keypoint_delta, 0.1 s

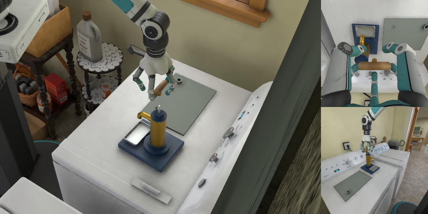R 27 921 951, 4 100 0, 100 -4 8, 76, tips 0 -44 147, 42 -13 147, 30 39 147, -26 36 147, -47 -16 147. Base. Camera 1190, 3 73 68, 100 -5 0

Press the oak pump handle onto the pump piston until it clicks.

R500471464516500501487501497t500500501i500500500m480481492r500500500l523513492 B500500500
